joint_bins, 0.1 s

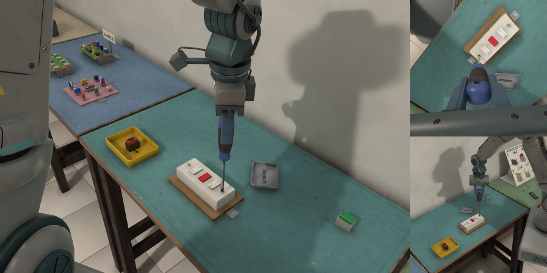R joints -9 21 -24 119 12 42 47, 478 -85 214, 1 -1 -100, 94 35 0, 31. Torso joints 600. Base. Camera -13 -214 589, 75 26 -61, 34 -94 2

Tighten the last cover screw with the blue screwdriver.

123 129 122 128 131 129 150 50 128 128 128 128
